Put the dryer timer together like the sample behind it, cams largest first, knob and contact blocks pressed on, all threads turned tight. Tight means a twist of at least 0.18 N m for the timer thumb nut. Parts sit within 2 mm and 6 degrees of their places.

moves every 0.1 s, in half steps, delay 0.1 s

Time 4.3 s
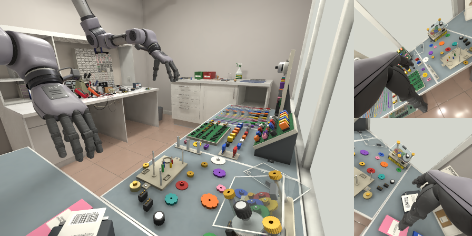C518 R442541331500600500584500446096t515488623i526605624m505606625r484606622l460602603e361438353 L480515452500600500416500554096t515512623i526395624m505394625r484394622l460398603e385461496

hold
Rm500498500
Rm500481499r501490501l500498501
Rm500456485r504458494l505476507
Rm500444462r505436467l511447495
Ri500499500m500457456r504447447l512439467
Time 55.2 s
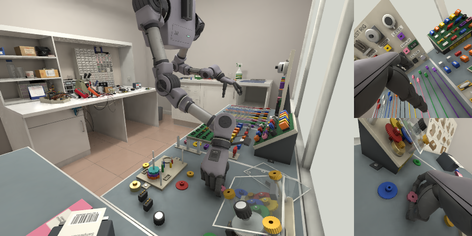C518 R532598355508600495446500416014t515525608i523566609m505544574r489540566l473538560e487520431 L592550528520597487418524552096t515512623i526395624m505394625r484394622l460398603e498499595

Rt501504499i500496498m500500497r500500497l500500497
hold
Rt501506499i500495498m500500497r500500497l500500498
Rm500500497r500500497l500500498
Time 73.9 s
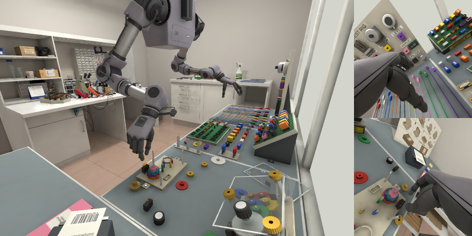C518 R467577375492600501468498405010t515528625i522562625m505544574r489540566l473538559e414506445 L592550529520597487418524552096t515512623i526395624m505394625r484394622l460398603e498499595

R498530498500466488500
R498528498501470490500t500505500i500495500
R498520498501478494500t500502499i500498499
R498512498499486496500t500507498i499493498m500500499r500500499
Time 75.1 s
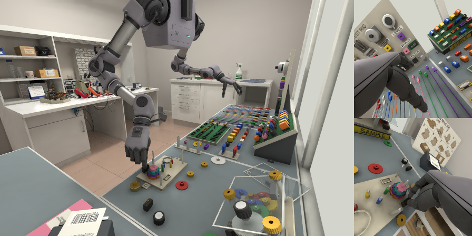C518 R467585374500600500492500400000t514537624i521555625m505544574r489540566l473538560e409502444 L592550528520597487418524552096t515512623i526395624m505394625r484394622l460398603e498499595

R498532502
R497536504t502506499i500496499m500500499r500500499l500500499
R495536505t504513497i499489496m500500497r500500497l500500497
Rt505518494i499485493
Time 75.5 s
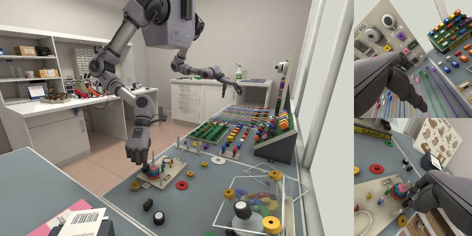C518 R467585374501600501493501400000t512537623i521554625m505544574r489540566l473538559e410502444 L592550528520597487418524552096t515512623i526395624m505394625r484394622l460398603e498499595

R492532501t504500501i501504501m500500501r500500501l500500501
R494530499
Rt505497502
Rt505498502
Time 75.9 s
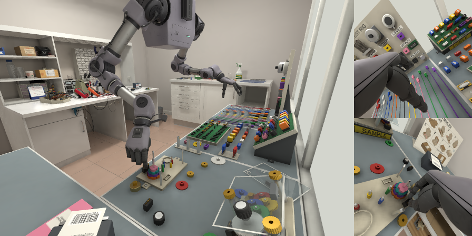C518 R467585374500600501493501400000t512537624i521554625m505544574r489540566l473538559e409502444 L592550528520597487418524552096t515512623i526395624m505394625r484394622l460398603e498499595

Rt506499502i500501501
Rt507500502
hold
Rt507500501
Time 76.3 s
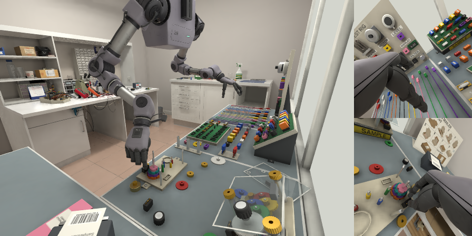C518 R467585374500600501493501400000t513536625i521556626m505544574r489540566l473538560e409502444 L591550528520597487418524552096t515512623i526395624m505394625r484394622l460398603e498499595

Rt507501501
R495526505t507498501i500503500
R491512505498502502500t508493501i501506500
R490506501502496504500t507488500i501510500
R492502499505490509500t504481500i501511500
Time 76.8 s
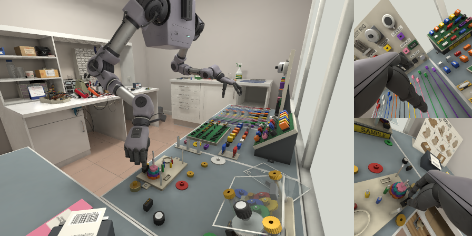C518 R465585374499600502493502400000t518537625i522559626m505544574r489540566l473538560e408501442 L592550528520597487418524552096t515512623i526395624m505394625r484394622l460398603e498499595

R490500497510482515500t502479499i501509500
R486498498516478516500t498488499
R481496494518476518500t495500500
R479498495519474520500t494505500
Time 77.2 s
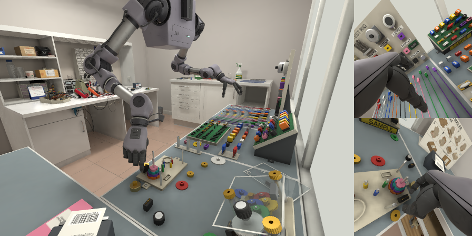C518 R462585374488599511506512401024t520517624i522569626m505544574r489540566l473538560e406498436 L592550529520597487418524552096t515512623i526395624m505394625r484394622l460398603e498499596

R479500497519474522500
R479500497519476520500t498503500
R481500496520474518500
R481502494520472514500
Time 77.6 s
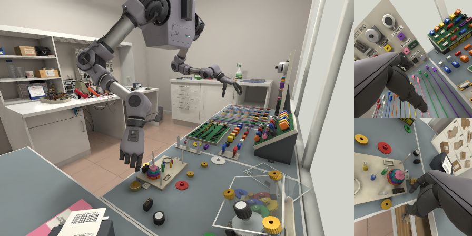C518 R458584374473594520521526406019t515522624i523570626m505544574r489540566l473538560e405496430 L592550529520597487418524552096t515512623i526395624m505394625r484394622l460398603e498499595

R483502494519470510500
R483504496521470509500
R485504496521470509500
R485504496521470507500
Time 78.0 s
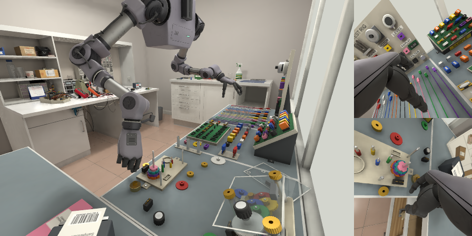C518 R453585373458587527539544419019t515523624i523570626m505544574r489540566l473538560e404491420 L592550528520597487418524552096t515512623i526395624m505394625r484394622l460398603e498499595

R485504494521470507500
R485504492521470507500
R489502491521470503500
R491500493520468499500
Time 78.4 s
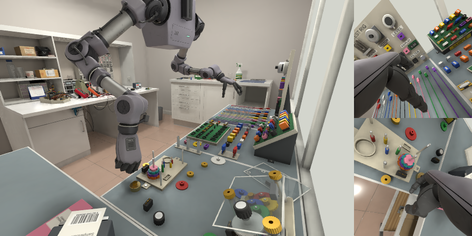C518 R450585372448581529551556435019t515523624i523570626m505544574r489540566l473538560e405489415 L592550528520597487418524552096t515512623i526395624m505394625r484394622l460398603e498499595

R493500493518468496500
R495500493518470496500
R497500490518470496500
R497500490517470494500
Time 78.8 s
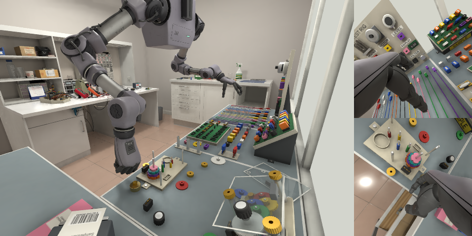C518 R448585370443577527567563461019t515523624i523570626m505544574r489540566l473538560e407486408 L592550529520597487418524552096t515512623i526395624m505394625r484394622l460398603e498499595

R497498490517470492500
R500498488517468490500
R502498486515468488500
R506496487512468484500
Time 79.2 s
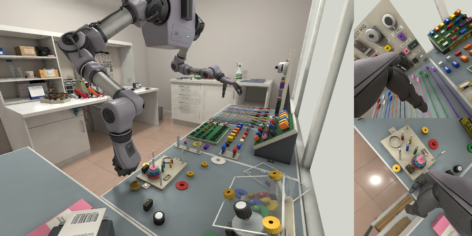C518 R447585367442578523577562486019t515523624i523570626m505544574r489540566l473538560e409484403 L592550528520597487418524552096t515512623i526395624m505394625r484394622l460398603e498499595

R508496485510470483500
R508498485510470483500
R508498485512470482500
R510496485512470482500
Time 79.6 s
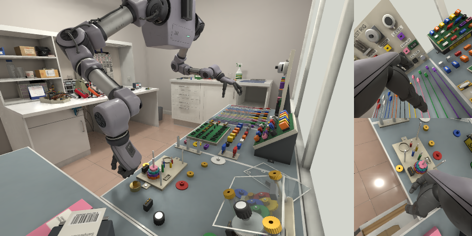C518 R449584364448584516585551509019t515523624i523570626m505544574r489540566l473538560e411482398 L592550529520597487418524552096t515512623i526395624m505394625r484394622l460398603e498499595

R512494484508472481500
R516494482503474479500
R518494480501474476500
R521494477499476474500
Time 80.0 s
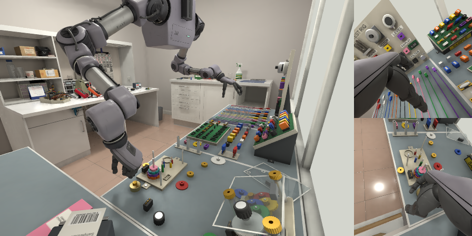C518 R452583361456589511588539528019t515523624i523570626m505544574r489540566l473538560e413482396 L592550529520597487418524552096t515512623i526395624m505394625r484394622l460398603e498499595

R521494477499476474500
R523494477498474472500
R523494477498474472500
R521496479499476474500
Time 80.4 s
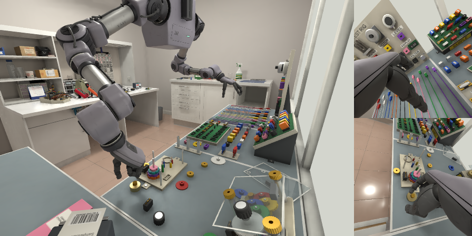C518 R458582355476597503586520546019t515523624i523570626m505544574r489540566l473538560e416481392 L592550529520597487418524552096t515512623i526395624m505394625r484394622l460398603e498499595

R521496479497478476500
R523496479491480477500
R525496475489482475500
R527496472486482474500
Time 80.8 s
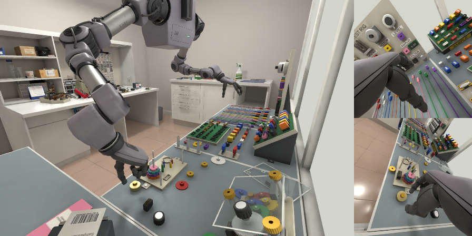C518 R464581350494600496580507559019t515523624i523570626m505544574r489540566l473538560e419483391 L592550529520597487418524552096t515512623i526395624m505394625r484394622l460398603e498499595

R531498472486482472500
R530498470486482470500
R530498470486482470500
R528498470484482472500
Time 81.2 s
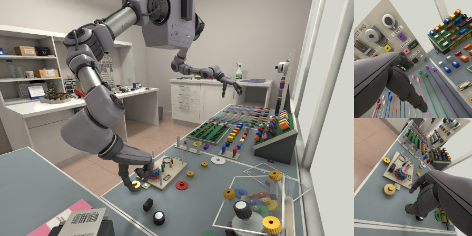C518 R471581343517598487572497569019t515523624i523570626m505544574r489540566l473538560e425486390 L592550529520597487418524552096t515512623i526395624m505394625r484394622l460398603e498499595

R525500475487484476500
R520500481489488481500
R513498488494494489500
hold
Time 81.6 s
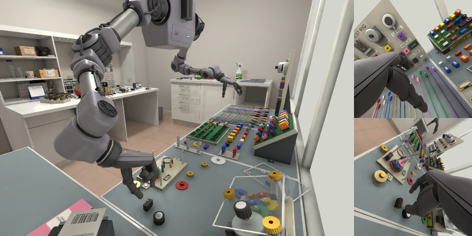C518 R477580338534592481564492577019t515523624i523570626m505544574r489540566l473538560e430489389 L592550529520597487418524552096t515512623i526395624m505394625r484394622l460398603e498499595

hold
hold
hold
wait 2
R498520498
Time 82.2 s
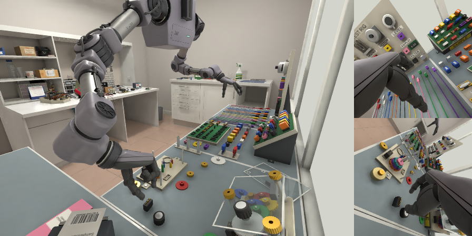C518 R477580338536591481563491577019t515523624i523570626m505544574r489540566l473538560e431489388 L592550529520597487418524552096t515512623i526395624m505394625r484394622l460398603e498499595

R496536497498498500500
R500540498
R499534496
R498530496
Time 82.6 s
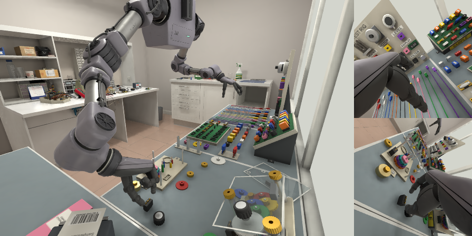C518 R477587337536591481562492578019t515523624i523570626m505544574r489540566l473538560e442494387 L592550529520597487418524552096t515512623i526395624m505394625r484394622l460398603e498499595

R500524500
R502514502
hold
R498500500
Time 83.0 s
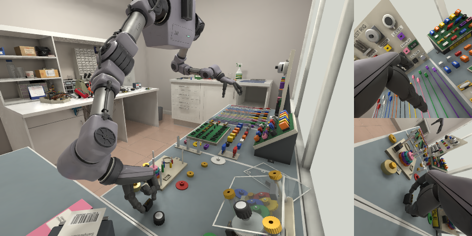C518 R477591337536591480562492578019t515523624i523570626m505544574r489540566l473538560e449495386 L592550529520597487418524552096t515512623i526395624m505394625r484394622l460398603e498499595

hold
hold
Rt500501500i500498500
Rt500505500i499494500
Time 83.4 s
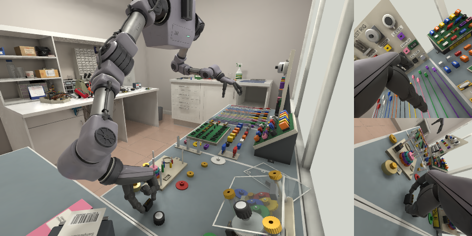C518 R477591337536591480562492578019t515523624i523570626m505544574r489540566l473538560e448495386 L592550529520597487418524552096t515512623i526395624m505394625r484394622l460398603e498499595

hold
Rt500505500i499494500
Rt500503499i499496499
Rt501510497i499489496m500500498r500501498l500500498
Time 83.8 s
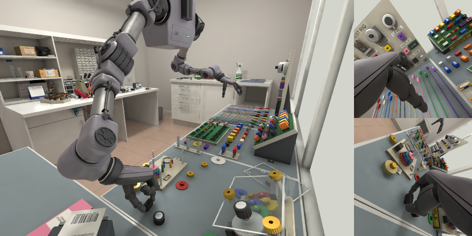C518 R477591337536591480562492578014t515526625i522565626m505544574r489540566l473538560e448495386 L592550529520597487418524552096t515512623i526395624m505394625r484394622l460398603e498499595

Rt502518495i499482493m500500497r500500497
Rt502520494i498481493l500500497
Rt503520494m500500497r500500497
Rt504520494m500500497r500500497l500500498
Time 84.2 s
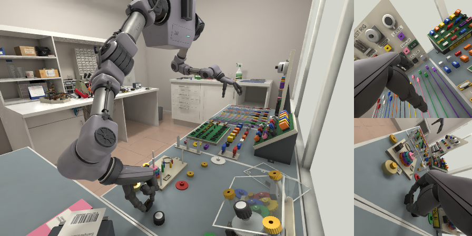C518 R477591337536591480562492578011t513528624i522564625m505544571r489540563l473538557e448495386 L592550529520597487418524552096t515512623i526395624m505394625r484394622l460398603e498499595

Rm500500497l500500498
Ri498481493m500500497r500500497l500500498
hold
R500498498m500500497r500501497l500501498
R500486498
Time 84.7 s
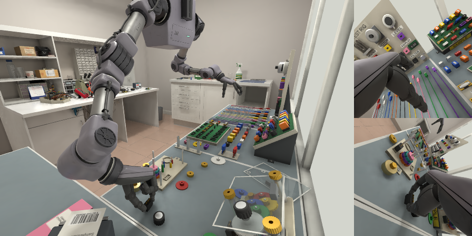C518 R477591337536591480562492578011t513528624i522564625m505544567r489540559l473538554e448495386 L592550529520597487418524552096t515512623i526395624m505394625r484394622l460398603e498499595

R502470500t505519495m500500497r500501498l500501498
R509464507
R522464515
R541470523500502498500m500501498r500501499l500501498
